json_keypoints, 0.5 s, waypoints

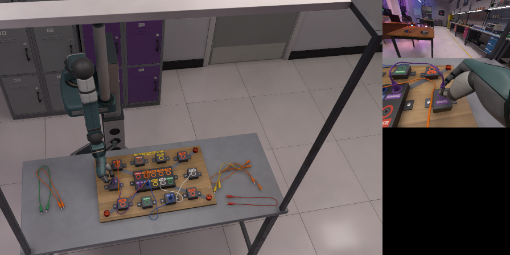R -39 548 77, -48 30 -82, 50 87 2, 0, tips 13 36 124, 16 58 126, 6 44 64. Base. Camera 23 1654 1846, -23 -60 -77, -96 25 10
{"arm": {"points": [18.9, 511.6, 176.1, -44.3, 538.7, 77.2, -34.2, 556.4, 77.7], "thumb": [13.1, 35.8, 124.1], "index": [15.8, 58.3, 125.5], "middle": [6.5, 44.2, 64.4]}, "base": [0.0, 0.0, 0.000]}

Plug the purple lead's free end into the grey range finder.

{"arm": {"points": [18.5, 510.8, 170.8, -45.1, 537.2, 72.0, -35.1, 554.7, 72.3], "thumb": [14.1, 43.8, 122.1], "index": [16.5, 52.1, 123.5], "middle": [6.5, 44.2, 63.8]}, "base": [-0.2, 0.0, 0.000]}
